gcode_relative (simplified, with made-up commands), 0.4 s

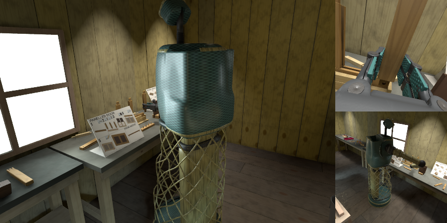R 820 -135 179, 93 38 -1, 38 -93 0, 40. Base. Camera -1017 829 738, 79 -53 -29, -57 -82 -4

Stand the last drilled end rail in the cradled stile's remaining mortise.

G91 G1 X10.7 Y3.7 Z-0.4 A0.2 B0.0 C0.1 S29.6
